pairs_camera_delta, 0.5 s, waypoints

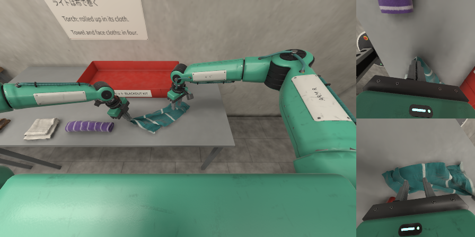R -11 -75 700, -9 60 79, -68 54 -49, 38. L -284 1 685, 21 58 79, 25 -81 53, 2. Base. Head 0 55. Camera 626, 0 -57 -82

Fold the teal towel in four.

R: position x=-71 y=+55 z=-36 rotation rx=+2.6 ry=-3.8 rz=-7.4 | L: position x=+0 y=+0 z=+0 grip=+1 | base forward=+0 left=+0 turn_left=+0.0
